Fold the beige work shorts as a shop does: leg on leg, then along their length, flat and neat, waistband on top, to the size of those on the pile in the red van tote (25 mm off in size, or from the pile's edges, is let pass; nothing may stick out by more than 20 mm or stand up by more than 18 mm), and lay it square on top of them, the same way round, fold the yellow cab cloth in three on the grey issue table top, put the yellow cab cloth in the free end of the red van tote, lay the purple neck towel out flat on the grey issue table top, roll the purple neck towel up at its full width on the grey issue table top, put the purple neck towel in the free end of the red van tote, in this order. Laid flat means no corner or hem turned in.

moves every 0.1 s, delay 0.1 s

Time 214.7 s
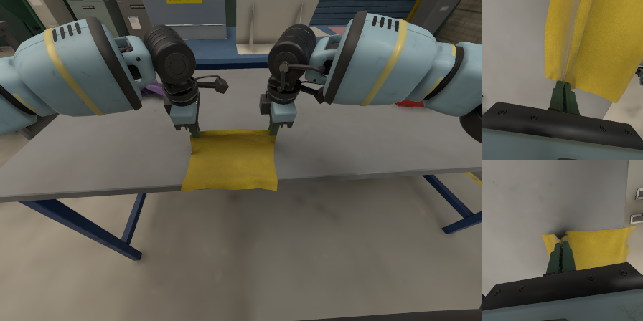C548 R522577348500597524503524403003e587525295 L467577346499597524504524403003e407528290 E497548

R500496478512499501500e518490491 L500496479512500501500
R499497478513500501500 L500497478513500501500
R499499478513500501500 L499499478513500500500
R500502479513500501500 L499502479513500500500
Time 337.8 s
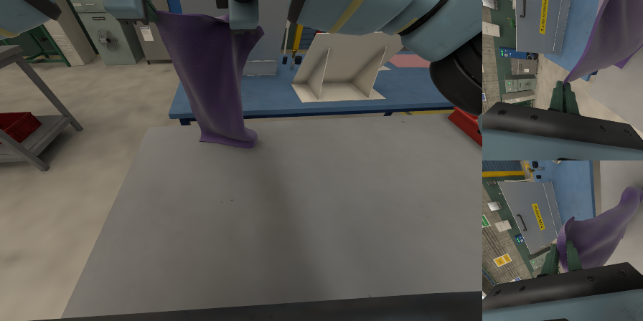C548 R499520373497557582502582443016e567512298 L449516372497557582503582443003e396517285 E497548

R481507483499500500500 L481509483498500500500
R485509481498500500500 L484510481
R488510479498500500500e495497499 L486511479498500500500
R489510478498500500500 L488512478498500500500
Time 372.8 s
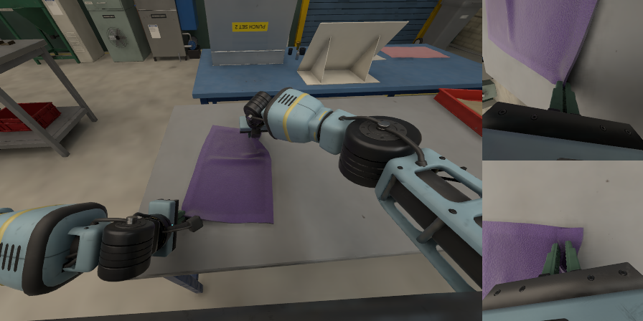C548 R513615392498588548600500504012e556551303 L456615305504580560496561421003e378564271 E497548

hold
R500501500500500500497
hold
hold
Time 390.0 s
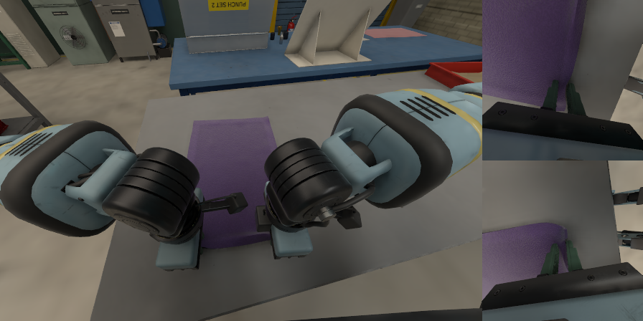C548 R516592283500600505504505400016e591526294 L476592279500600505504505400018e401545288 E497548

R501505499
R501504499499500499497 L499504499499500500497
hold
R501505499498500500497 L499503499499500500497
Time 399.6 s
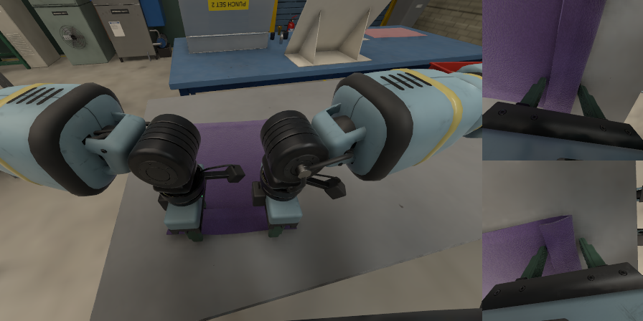C548 R515591292500600500503500400063e591521293 L476591290500600500504500400060e400526287 E497548

R500500497 L500500498500500500497
R500500498500500500497 L500500498
R500500498 L500500498500500500497
R500500498500500500497 L500500498
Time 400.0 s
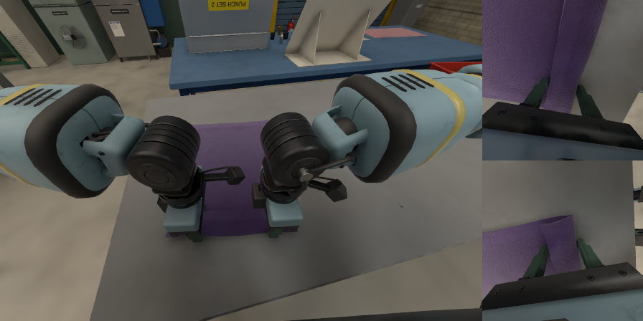C548 R515591291500600500503500400057e591521293 L476591289500600500504500400054e400526287 E497548

R500500498 L500500497500500500497
R500500497500499500497 L501500497
R500500497 L501500498500500500497
R500500498500500500497 L500501498
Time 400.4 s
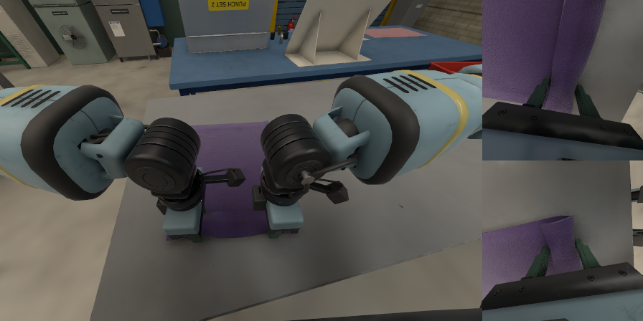C548 R515591290500600500504500400051e591521293 L476591288500600500504500400048e400525287 E497548

R500500498 L500501497500500500497
R500500497500500500497 L500500497
L500500498500500500497
R500501499500500500497 L500500499
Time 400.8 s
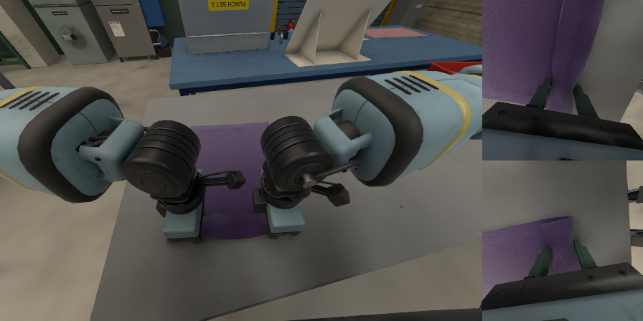C548 R515591289500600501504501400045e591521293 L476591287500600501504501400042e400526287 E497548

L500500500499500500497
R501500500499500500497 L500500500
L500500500500500500497
R500500500500500500497
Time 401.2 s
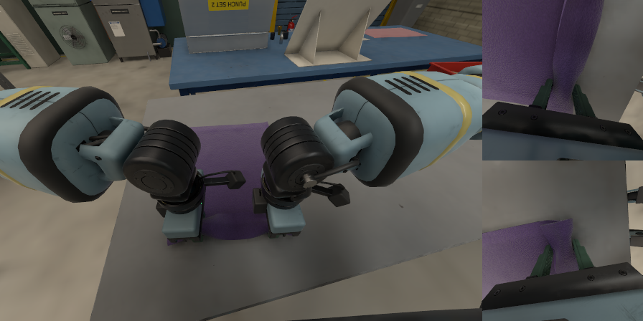C548 R515591289500600500504500400040e591521293 L476591287500600500504500400037e400526287 E497548

L500500500500500500497
R500500500500500500497
L500500500500500500497
R500500500500500500497
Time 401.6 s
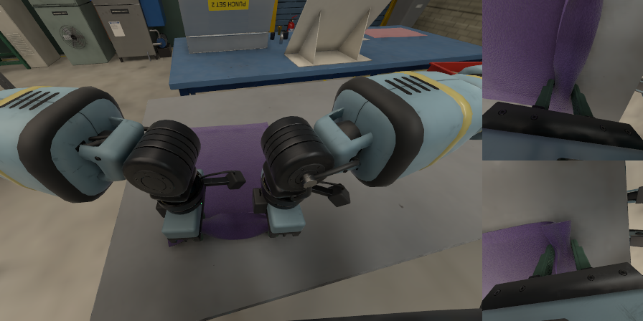C548 R515591289500600500504500400034e591521293 L476591287500600500504500400031e400526287 E497548

hold
hold
hold
R500500500500500500525 L500500500500500500525
R500499500 L500499500
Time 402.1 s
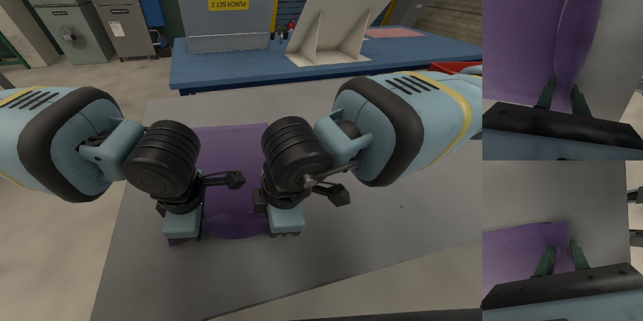C548 R515591289500600500504500400031e591521293 L476591287500600500504500400032e400526287 E497548

R500498500 L500498500
R500497500 L500496500
R500493500 L500493500
R500489500 L500489500
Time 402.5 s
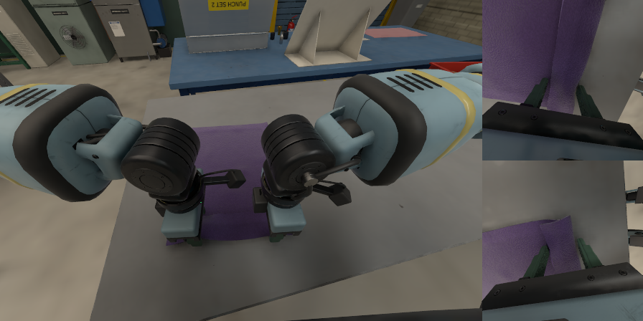C548 R515590289500600500504500400056e591521293 L476590287500600500504500400056e400525287 E497548

R500485500 L500484500
R500483500 L500482500
R500488501 L500488500
hold
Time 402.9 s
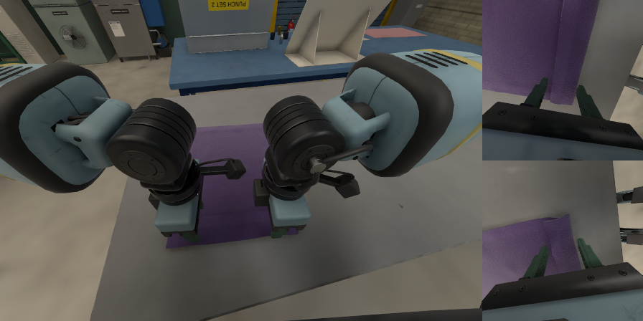C548 R515584289500600500504500400056e591518292 L476583287500600500504500400056e400522286 E497548

R500500500
hold
hold
R500502497503500500480 L499501494502500501480
R499503494506500500500 L498502489505500501500e500494499
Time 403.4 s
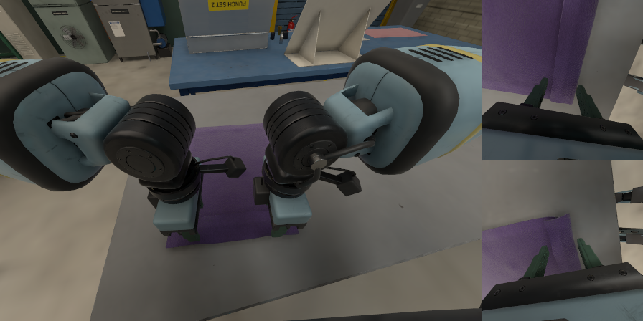C548 R515583289500600501504501400056e591517292 L476583287500600500504500400055e400522286 E497548

R498505493509500501500 L497504487508500500500e501493498
R498507494510500501500 L497507487510500500500e501494499
R500510496510500500500e492494501 L498510492510500500500
R500511499510500500500e492495502 L499511497510501501500
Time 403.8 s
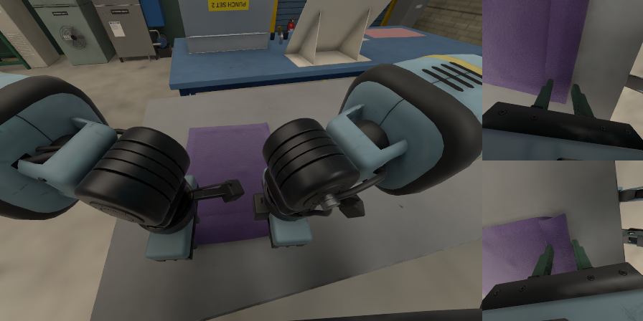C548 R514586286499599514504514401036e590516292 L475585281500599513504513401036e400519285 E497548

R500510501508500501500 L500512500509500501500
R500510501506500501500 L500512501507500500500
R500506501 L500507501
hold
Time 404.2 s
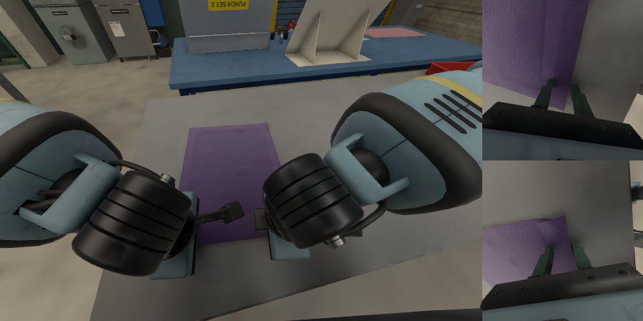C548 R514590286499597525504525403036e586515293 L475590281499597525504525403036e403520287 E497548

hold
hold
R500500499500500500497 L500500500500500500497
R500501498 L500500499
R500501498500500500497 L500501498500500500497
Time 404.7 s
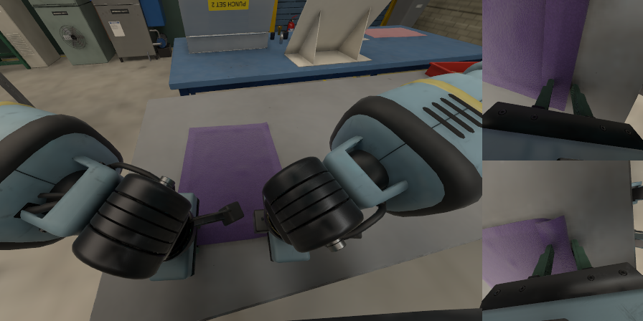C548 R514590286499597525504525403033e586516293 L475591281499597525504525403033e403520287 E497548

R500500498500500500497 L500501498500500500497
R500500498 L500500498500500500497
R500500498500500500497 L500500498500500500497
R500501498 L500500498500500500497
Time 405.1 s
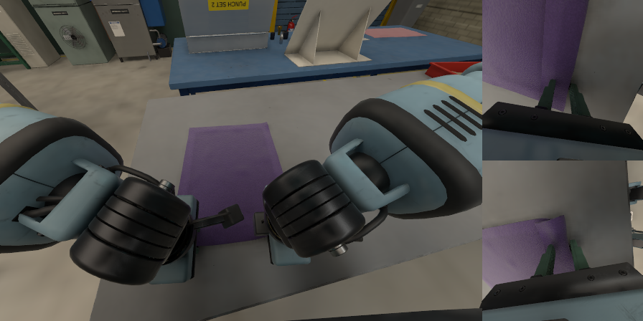C548 R514591285499597525504525403027e586516293 L475591280499597525504525403027e403520287 E497548

R500501498500500500497 L500501498500500501497
R501501497 L500501498500500500497
R501500497500500500497 L500501498500500500497
R500500498 L500500498500500500497
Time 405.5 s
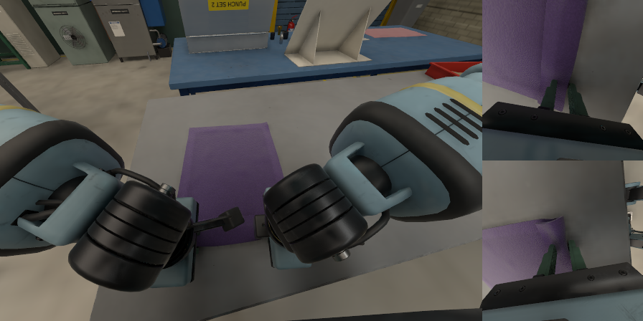C548 R515591284499597525504525403022e586516294 L475591280499597525504525403021e404520287 E497548

R500501498500500499497 L500500498500500500497
R500501498 L500501498500500500497
R500501498500500500497 L500501498500500500497
R500501498 L500501498500500500497
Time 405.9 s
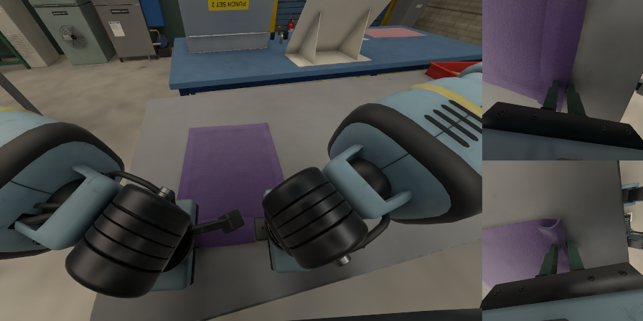C548 R515591283499597525504525403018e585516294 L475591279499597525504525403016e404520287 E497548

R500501498500500500497
L500501499499500500497
R500501500499500500497
L500501500500500500497
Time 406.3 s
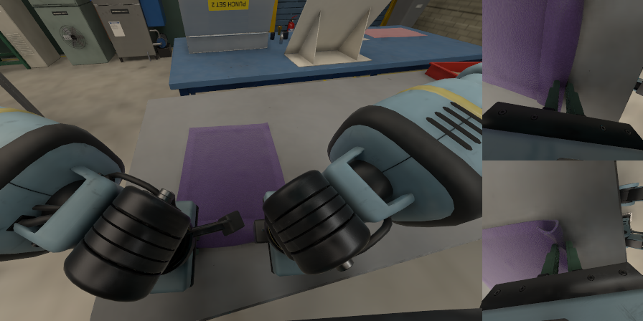C548 R514591283499597525504525403014e584516294 L475591278499597525504525403014e404520287 E497548

R500501500500500500497
L500501500500500500497
R500501500500500500497
R500501501500500500495 L500501500500500500495
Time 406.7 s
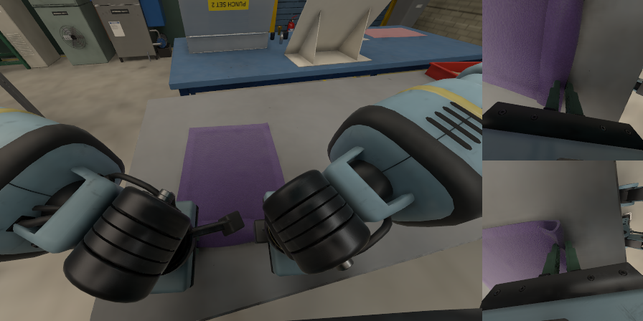C548 R514591283499597525504525403011e584516294 L475591278499597525504525403012e404520287 E497548

hold
R500501500500500500497
hold
L500502500499500500497
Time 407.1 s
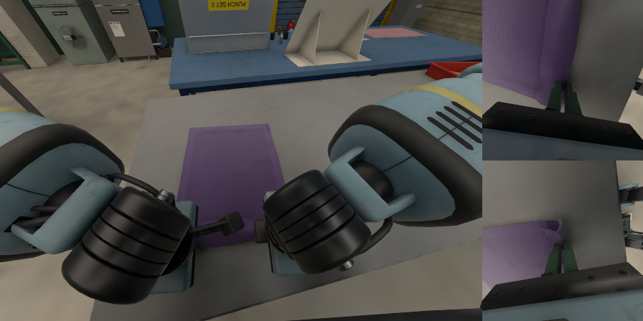C548 R514591283499597525504526403007e584516294 L475591278499597526504526403009e404520287 E497548

hold
R500502501499500500497 L499503500499500500497
hold
R500502500
L499502500
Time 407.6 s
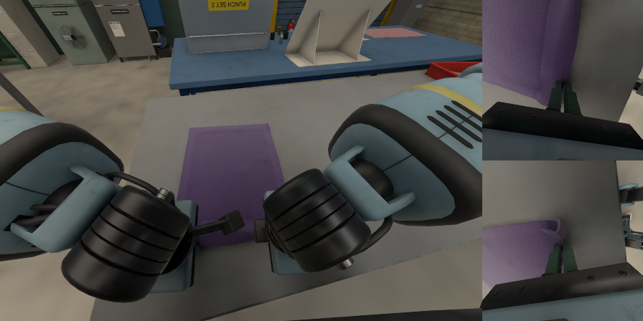C548 R514591283499597525504525403006e585516294 L475591279499597525504525403007e404520287 E497548

R500499501497501500500 L499500500497500500500
R500497501495501500500 L500498501494500500500
R500495502493500500500 L500496502492500500497
R500493501492500499500 L499494502492500500500
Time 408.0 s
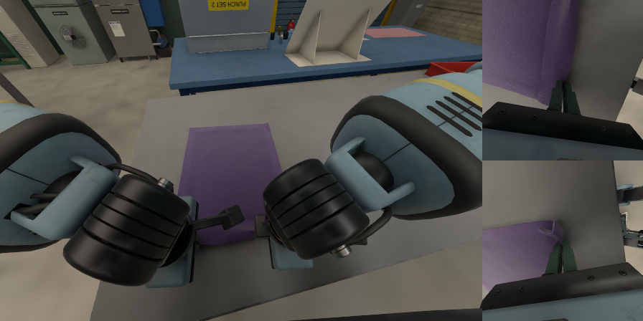C548 R515590283499598521503521402005e586516293 L475589279500598520503520402005e403520287 E497548

R499492501492500499500 L499493502493500500500
R499493501494500500500 L500493502494500500500
L500495501496500500500
R500499500499500500500
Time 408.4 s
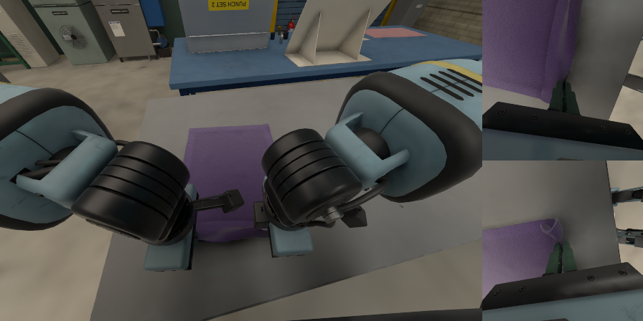C548 R514587283500599510503511401005e588516293 L475587279500599511503511401004e401520286 E497548

R500500500
hold
L500500501
R500498502497500500500 L500498502497500500500
R500496503494500500500e504498498 L500496504494499500500
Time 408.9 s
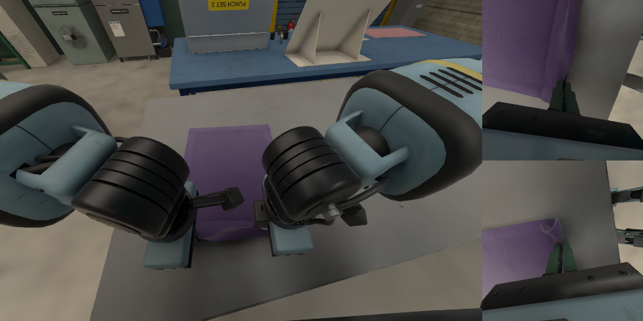C548 R514587283500600510504510401005e589516293 L475586279500600510503510401004e400520286 E497548

R501494504491500499500e505501499 L500494506491499499500
R500493505489500499500e504504500 L500493507489500499500
R500495506487500499500 L500493508488500499500
R500496507486500499500 L500495509487500500500
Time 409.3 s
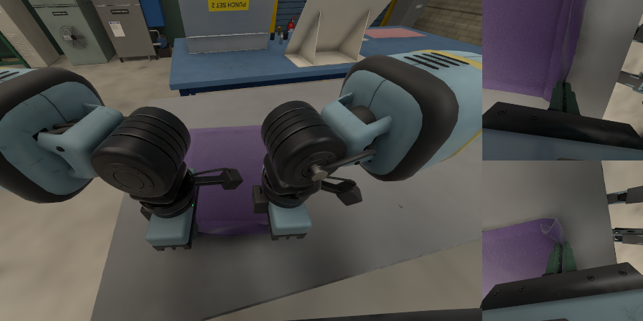C548 R515584285500600496504496400005e590517292 L475584282500600495504495400004e399522285 E497548

R500496508485500499500 L500496510486500500500
R499497510484500499500 L499497511485500499500
R499498511484500499500 L499497513484500499500e504508504
R499498511484500499500 L499498513483500499500e507508505
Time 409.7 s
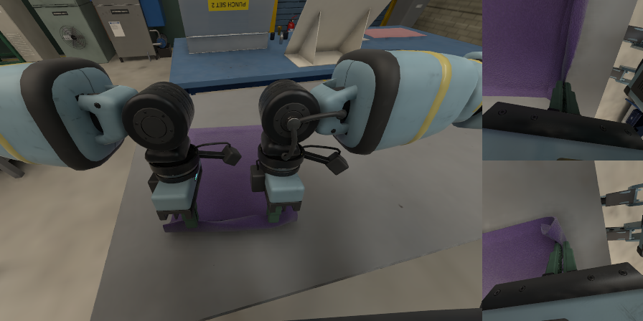C548 R514583289501596473504473404005e590522294 L474582286501597474504474403004e399525286 E497548

R499499511484500499500 L500499513483500500500
R499502511483500499500 L500501512484500500500
R500505510484500499500 L500504511484500499500
R500506509485500499500 L499507511484500499500
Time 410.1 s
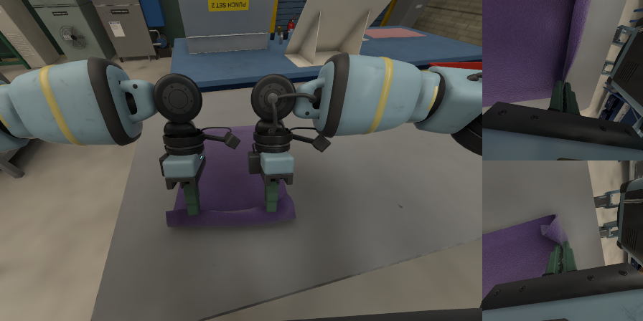C548 R514583294502587450504450413005e587528296 L474582292502587451503451413004e403530289 E497548

R499506509486500499500 L499508510485500500500
R499507508486500499500 L500508509487500500500
R500508507488500499500 L500509507489500500500
R500508506490500499500 L500509506490500500500
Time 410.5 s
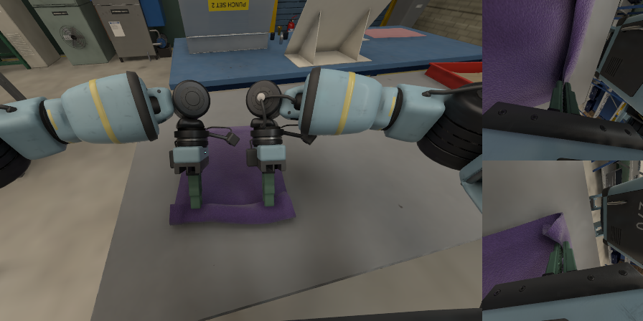C548 R514586298502574433503433426005e581535298 L474585296502575433503433425004e408537291 E497548

R500507504492500499500 L500508505492500500500
R500506503494500499500 L500507504494500500500
R500503502496500500500 L500504502496500500500
hold
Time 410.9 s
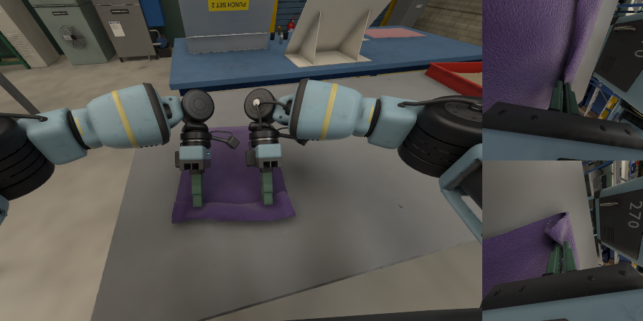C548 R514588299503566425502425434005e577541299 L474588298502566425503425434004e413542293 E497548

R500501500500500500500
hold
R500500499500500500515 L500500500500500500516
R500497497 L500498498e497495499
R500495496e502494500 L500496496
